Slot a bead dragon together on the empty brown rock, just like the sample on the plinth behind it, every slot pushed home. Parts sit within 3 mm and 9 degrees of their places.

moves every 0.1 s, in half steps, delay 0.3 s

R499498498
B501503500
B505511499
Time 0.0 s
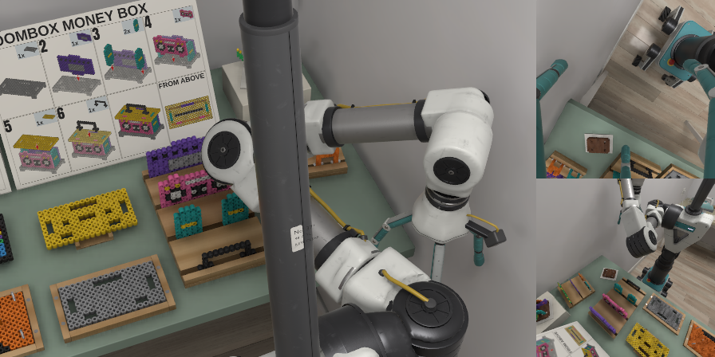C548 R562780447500600500408500460175t500404700i583548700m417548700e491748483

B509522498
B514533497
B518542497
B521550496
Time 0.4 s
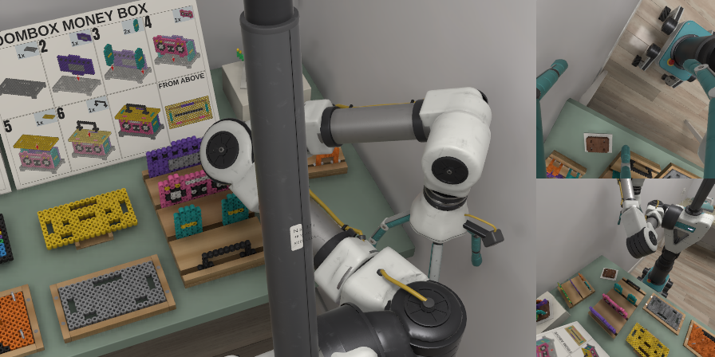C548 R560781448499600500408499461175t500404700i583548700m417548700e489748483

B523555496
B525558496
B527560495
B527560495
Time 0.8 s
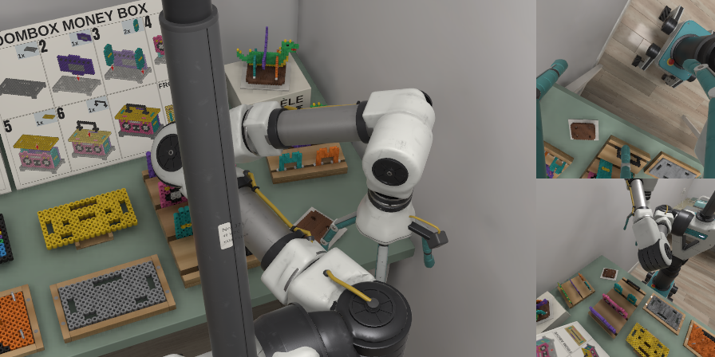C548 R539780447500600500408500461175t500404700i583548700m417548700e470749482

B525558496
B522553496
B520547496
B517539497
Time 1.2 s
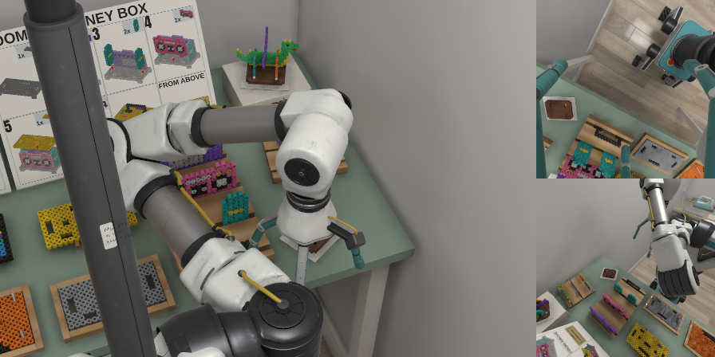C548 R511780447500600500407500463175t500404700i583548700m417548700e444748484

B513530498
B508519499
B504508500
hold
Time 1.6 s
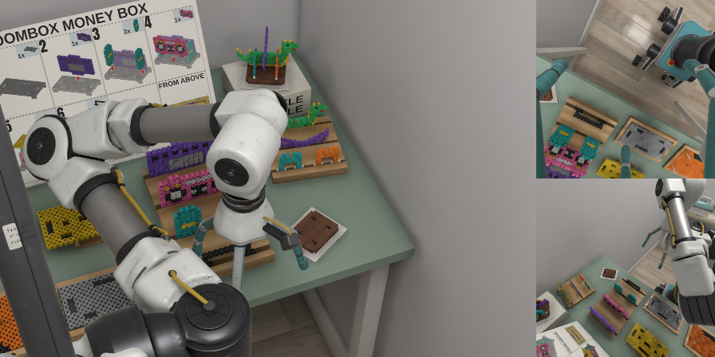C548 R491780447500600500407500464175t500404700i583548700m417548700e424748485

hold
hold
hold
hold
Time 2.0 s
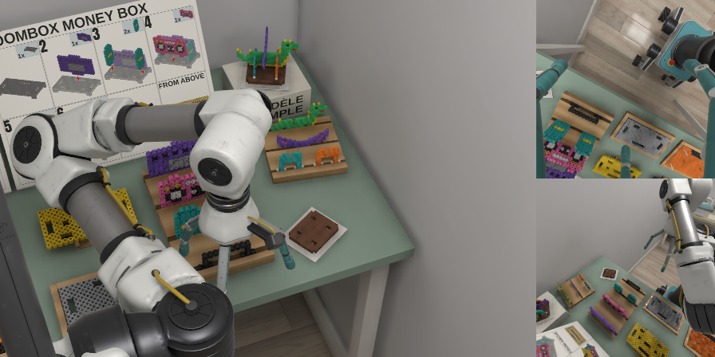C548 R488780447500600500407500464175t500404700i583548700m417548700e419748486

R495492494 B500500500
R498480493e502494494
R500462494502500501500e498474480
R502444494e488452465
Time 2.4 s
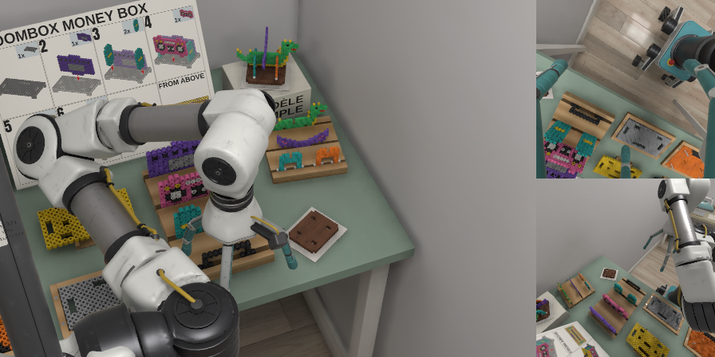C548 R488780447500600500407500464175t500404700i583548700m417548700e419748485

R500434494e480440454
R500436494e484444457
R502440494502500501500e491444466
R503444490504500501500e500444473
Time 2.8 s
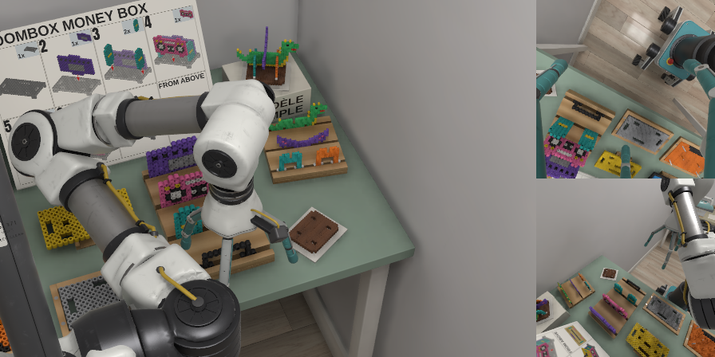C548 R488774446500600501407500464175t500404700i583548700m417548700e419744483

R504444487506500502500e504442478
R503452489506500502500e503452478
Re501470484
hold
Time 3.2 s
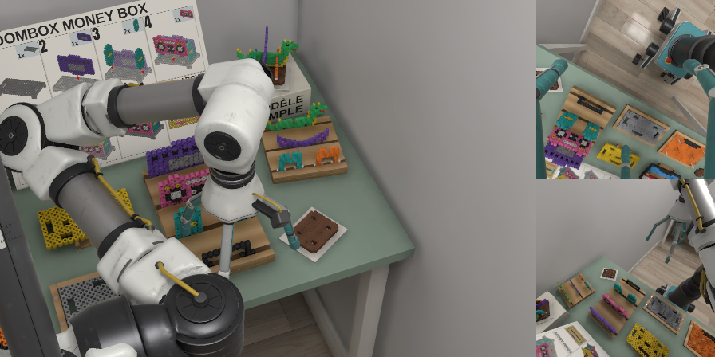C548 R489765446499600502407500464175t500404700i583548700m417548700e416734477

hold
hold
hold
hold
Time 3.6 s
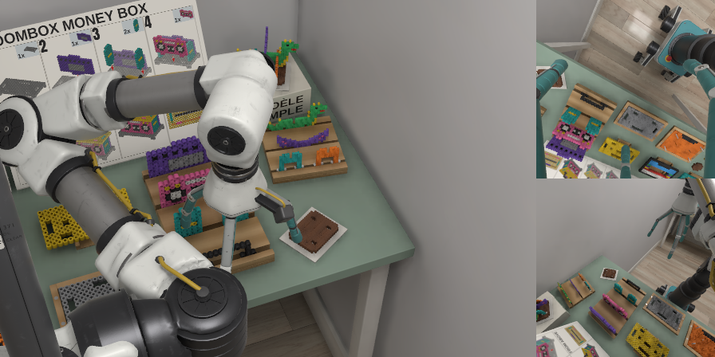C548 R489761445499600503407500464175t500404700i583548700m417548700e417727474

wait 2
R499498496
Re502504501
Re502502499
R501498496
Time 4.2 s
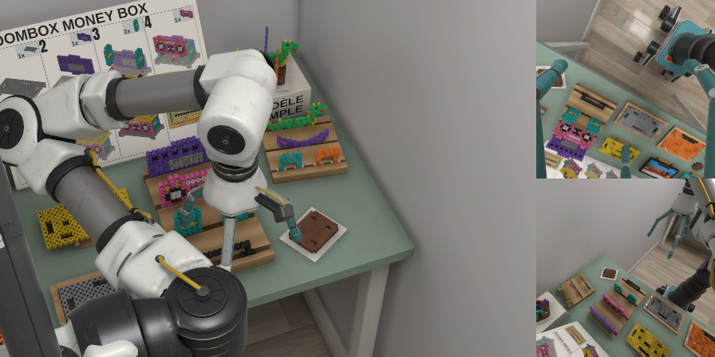C548 R489760445499600504407500464175t500404700i583548700m417548700e417727474

hold
hold
hold
R511504505500496500500t500501500i499499500m501499500
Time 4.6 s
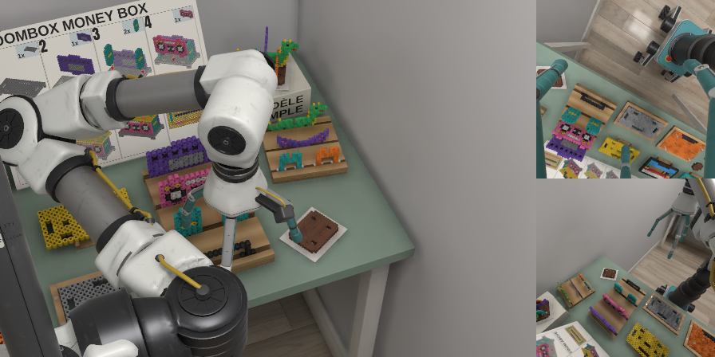C548 R489760445499600504407500464175t500404700i583548700m417548700e417727474

R525510516500488500500t500507500i494497500m506497500
R540518535500470500500t500512500i490494500m510494500
R546520549500454500500t500511500i490495500m510494500
R546520562500434500500t500511500i491495500m509495500
R544520570501422498500t500511500i490495500m510495500
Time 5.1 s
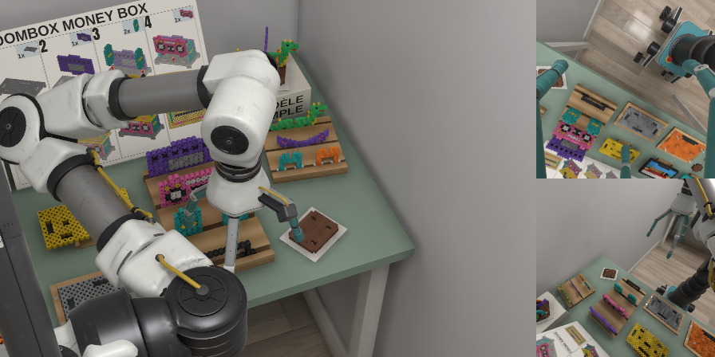C548 R491761446498600503408500462175t500406700i581547700m419547700e418727475

R539518572502414499500t500511500i491494500m509495500e500484500
R534518573502410499500t500511500i491494500m509494500e501482498
R528514573502408499500t500511500i491494500m509494500e501480496
R524514572502406499500t500511500i490495500m510494500e502484499
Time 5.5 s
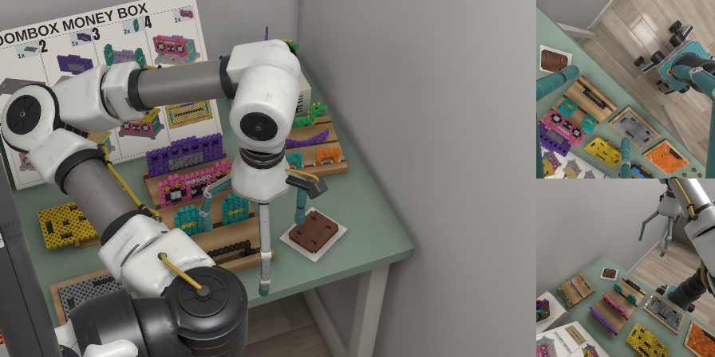C548 R498765455497600502423499436144t500422700i568540700m432539700e421726477

R520512571502406499500t500511500i490495500m510495500e502488501
R519512570502406499500t500511500i490495500m510495500e506486502
R517512568502408499500t500511500i490494500m510494500e506486502
R517512570502408499500t500511500i490494500m510494500
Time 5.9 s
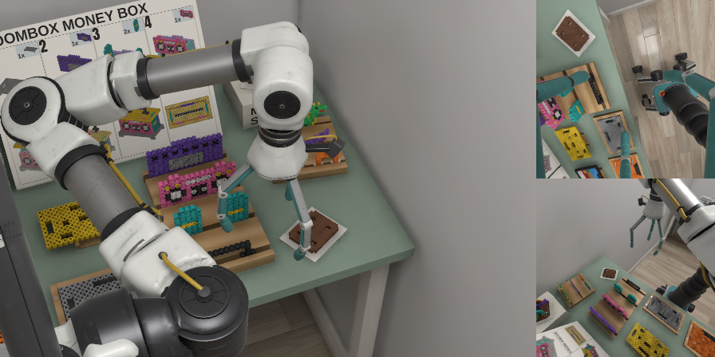C548 R503768467496600500463499407116t500437700i556532700m444532700e421722477

R515510567502408499500t500512500i490494500m510494500
R515510567502406499500t500512500i490494500m510494500
R513510567502406499500t500512500i490494500m510494500
R513512569502406499500t500512500i489494500m511494500e512490508
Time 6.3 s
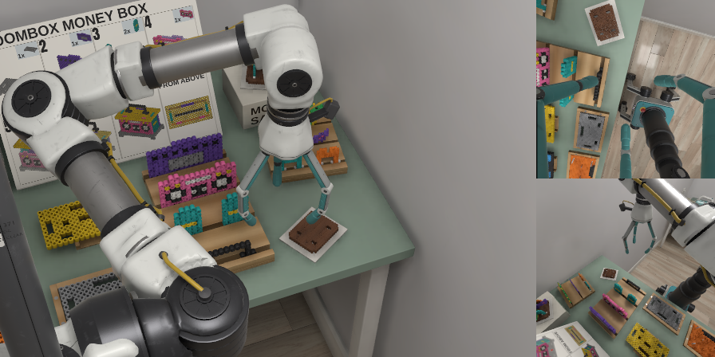C548 R507770478497600499513499401087t500451700i544525700m457525700e422720477

R511512566502406499500t500513500i489494500m511494500e514490508
R511512566502406499500t500513500i489494500m511494500e516490509
R510510566502406501500t500513500i489493500m511494500e517494512
R510512566502406501500t500506500i490494500m510494500e519492512
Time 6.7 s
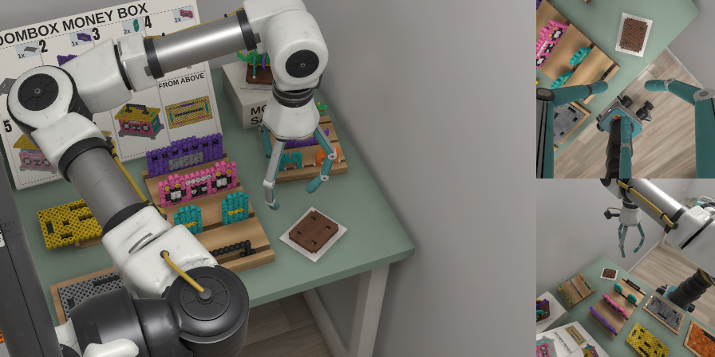C548 R509772489498600498560500420058t500466700i531518700m469518700e424719478

R510512566502406501500t500505500i495497500m505497500e519492512
R508514565502406499500t500503499i497499499m503498499
R508514565502406499500t500502500i499499500m501499500
R508514563502406499500i499499500
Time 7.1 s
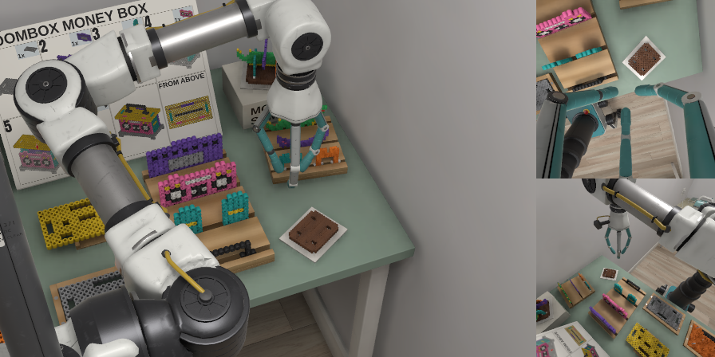C548 R511774500499600498592500460026t500482700i518510700m483510700e426717479

R508516563502406501500
R508516565502406501500e528496517
R508518565502406501500e530496517
R506518564502406501500e530498517
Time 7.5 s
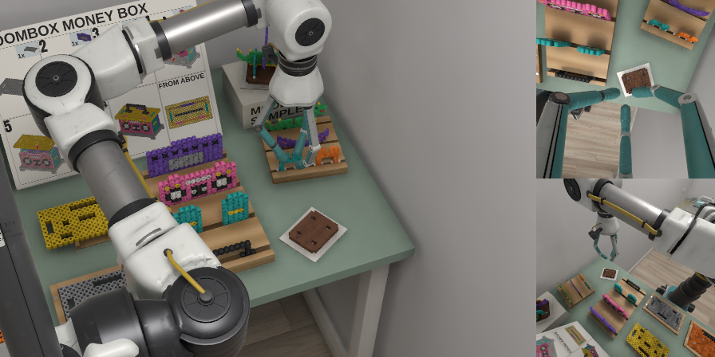C548 R513777510500600498600500510020t500484700i515508700m485508700e429717481

R506520562502406501500e530500517
R506522562502406501500
R506524562502406501500
R506528562502406501500
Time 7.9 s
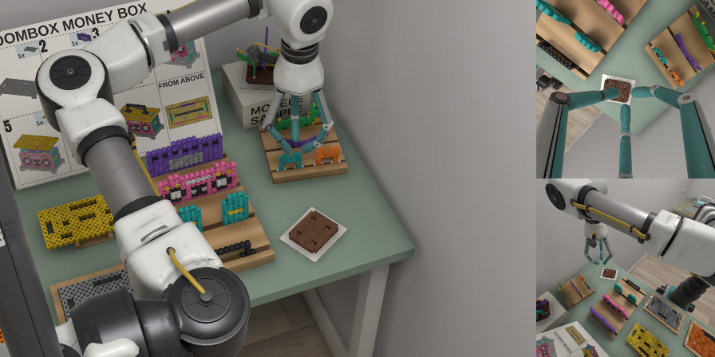C548 R514780521501600498582500558020t500484700i514508700m486508700e433716483

R504534562502408501500
R504540562502408501500e539516522
R504548557501416502500e538516520
R504552549501424502500
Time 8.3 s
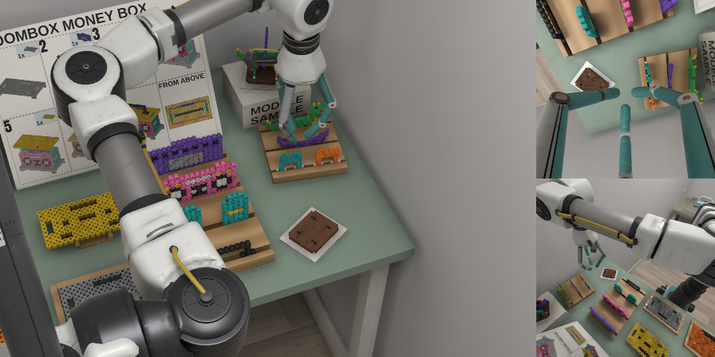C548 R516784531501600499543501590020t500484700i514508700m486508700e437717486

R502554534502444501500
R502548521502462501500
R499534510
hold
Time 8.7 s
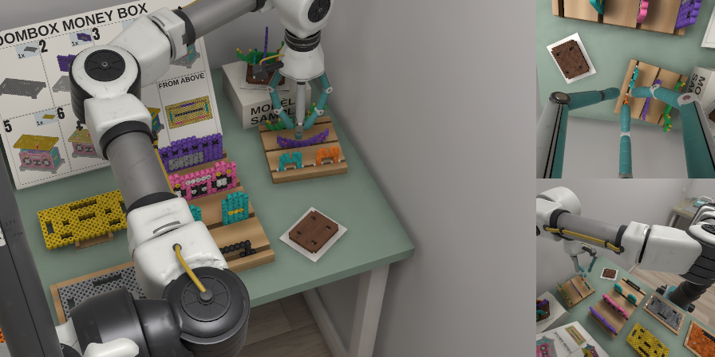C548 R516792541500600499498501600020t500484700i514508700m486508700e443719489

hold
hold
hold
hold
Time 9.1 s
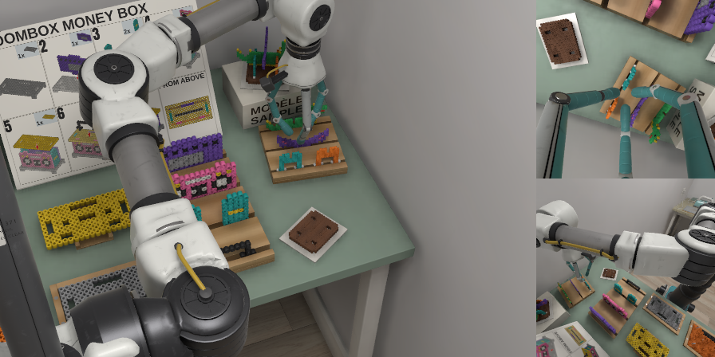C548 R517798544500600499481500598020t500484700i514508700m486508700e444722490

hold
R499494496
hold
R497494495
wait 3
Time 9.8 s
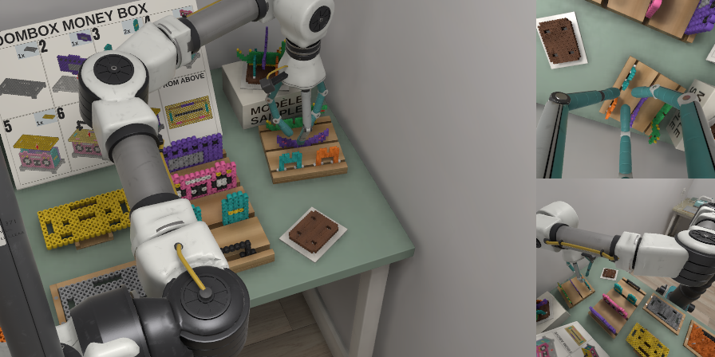C548 R517798544500600500481500598020t500484700i514508700m486508700e444722490

hold
R501502498
R501508498
R501520498
R498530499
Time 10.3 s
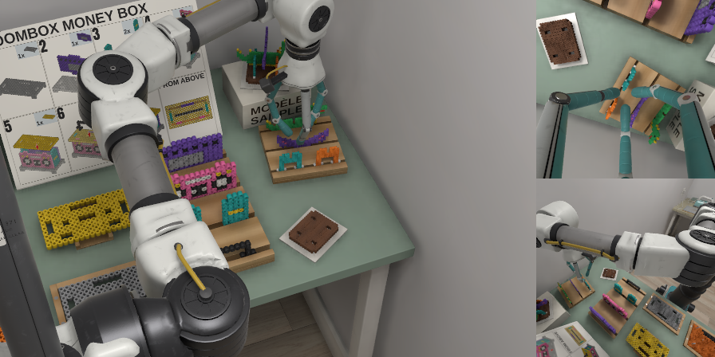C548 R516798544500600500481500598020t500484700i514508700m486508700e444722490

R498542501501498498500
R498550501
R498554501
R498550499
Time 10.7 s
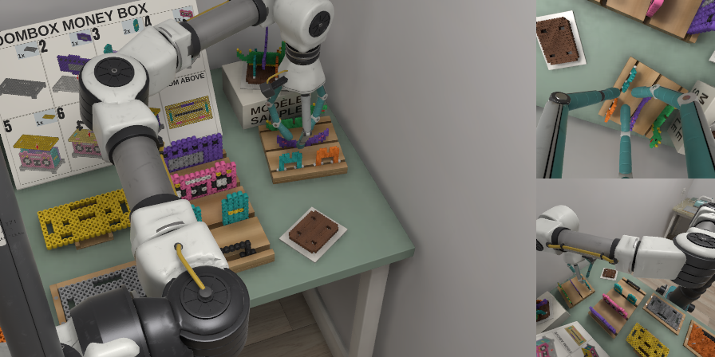C548 R517802544500600500481500598020t500484700i514508700m486508700e444724490

R501538498
R501526498t500504500i497499500m503498500
R499516498t500506500i495497500m505497500
Rt500506500m505497500e508500502
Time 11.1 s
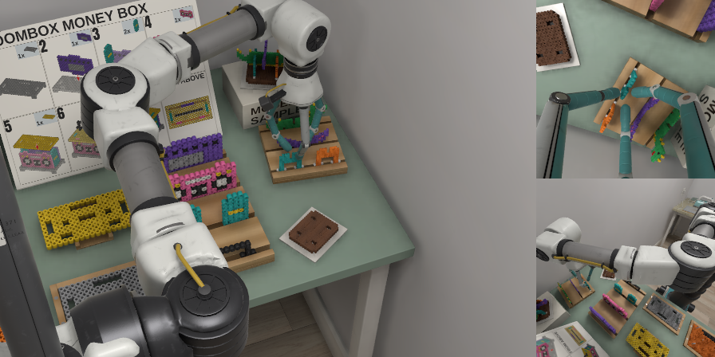C548 R516810545501600500480501598020t500484700i514508700m486508700e444729491

Rt500506500i495497500m505497500
Rt500506500i495497500m505497500
Rt500502499i499499499m502499499
Rt500505497i495496497m506496497
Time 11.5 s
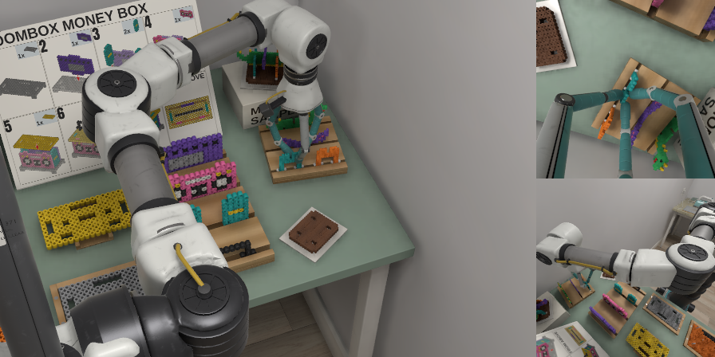C548 R517813545501600500480500598010t500490700i510506700m490506700e444731491

Rt500509496i490493495m510492495
Rt500512495i487491494m513491494
Rt500512496i490491496m510491495
Ri492492496
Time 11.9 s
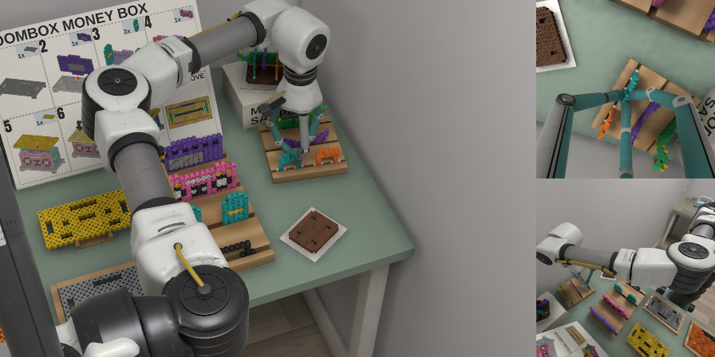C548 R516814545501600500480500598005t500491699i507505699m493505699e444730491

Rm509491495
R499486498i493491496
R499472498
R500450494500502500500m508490496
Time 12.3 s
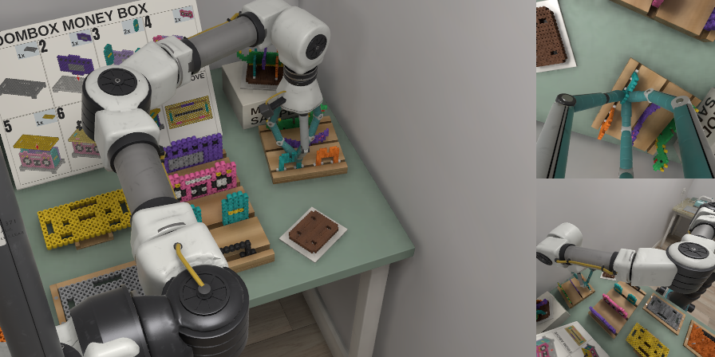C548 R517814545501600500480500598002t500492699i505504698m495504699e444730491

R501434484500508500500i490493495m511492495
R504426457500522500500
R508430431500538500500
R514448406499554502500
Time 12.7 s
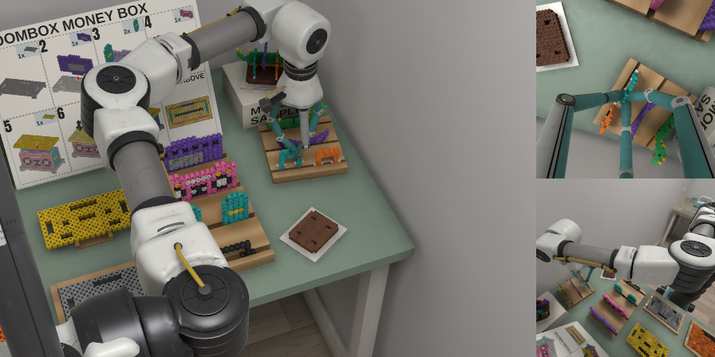C548 R517809544501600500481500598002t500491699i505504698m495504699e444729490

R514472389498564501500e475484486
R517498380498568501500
R516516377498570501500
R516528377498568501500
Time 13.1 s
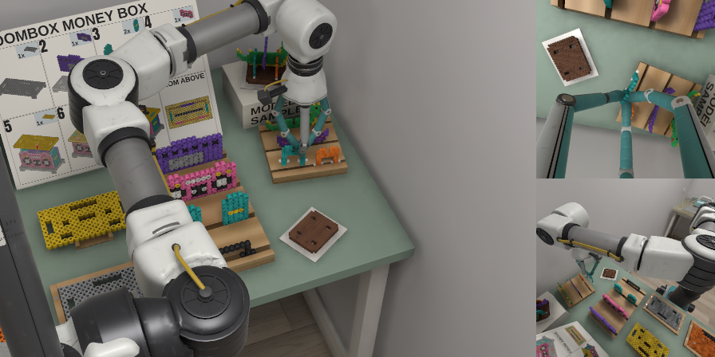C548 R518800534500600500501500600002t500492699i504505698m495504699e440723489

R514536383498566499500
R512538397496558499500
R509538413498548499500e499520502
R508532433498536501500
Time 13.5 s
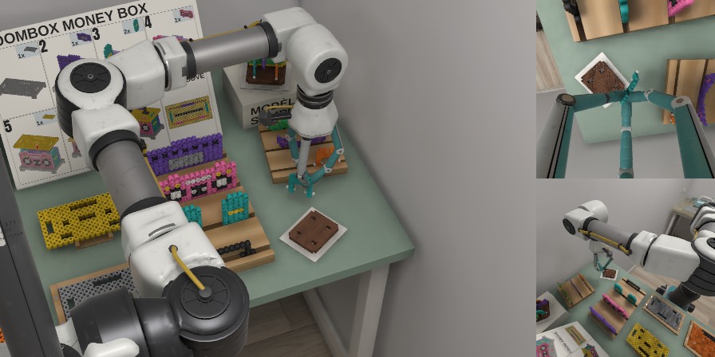C548 R521802516499600500538501593002t500492699i504505698m495504699e436723487

R506526452498526501500
R505516470498516499500
Ri491491496
hold
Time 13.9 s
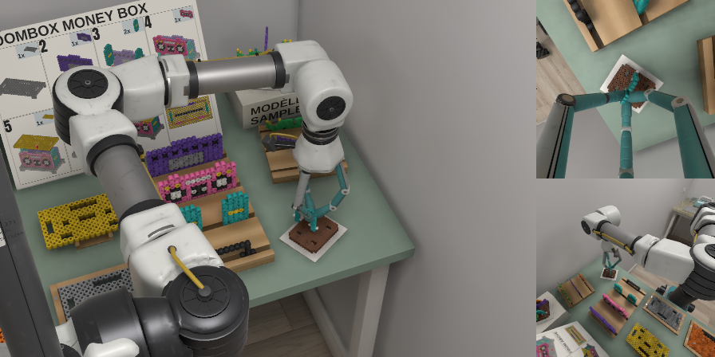C548 R522808502499600499560502580002t500492699i504505698m495504699e435726486

hold
hold
R497502497
R497504497
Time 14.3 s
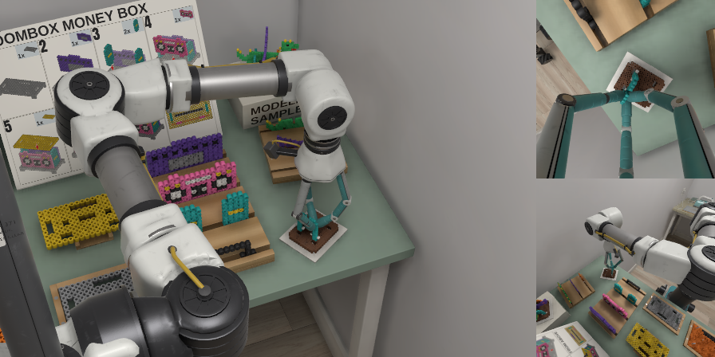C548 R523810500499600498564502577002t500492699i505504698m495504699e435727486

R497506497
R497506497
R499508498
R499508496
R499506496
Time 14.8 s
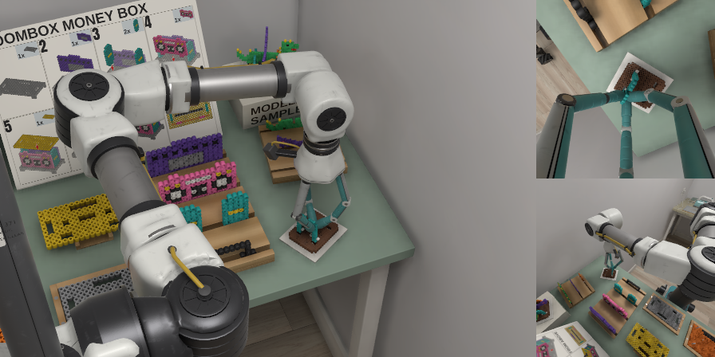C548 R523811500499600498564502577002t500492699i505504698m495504699e435728486

hold
hold
hold
R502502501497500503500
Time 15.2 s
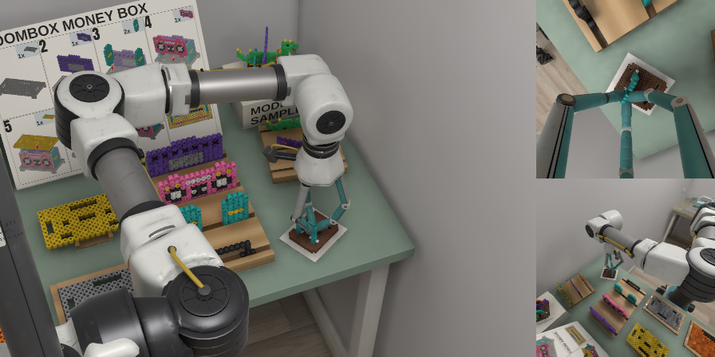C548 R523813500499600498564502577002t500492699i505504698m495504699e435729486

R504508501494500505500
R504510501494500505500
R501510498
Ri490492495
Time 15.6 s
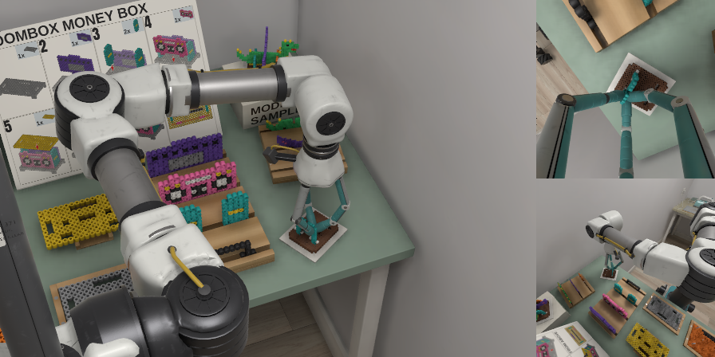C548 R523813500499600498564502577002t500492699i505504698m495504699e435729487

Rt500509497i492494496m508494496
R499500498t500503499i497498499m503498499
R501498498t500499500i501500500m499500500
Rt500498500i501500500m499500500
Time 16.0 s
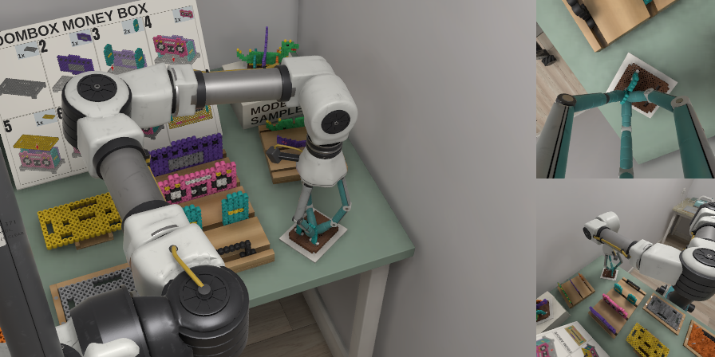C548 R523815500497600495564506577001t500492699i505504698m495504699e437730488

Rt500498500i502501500m498501500
Rt500498500i502501500m498501500
Rt500498500i503501500m497502500
R499496498i503501500
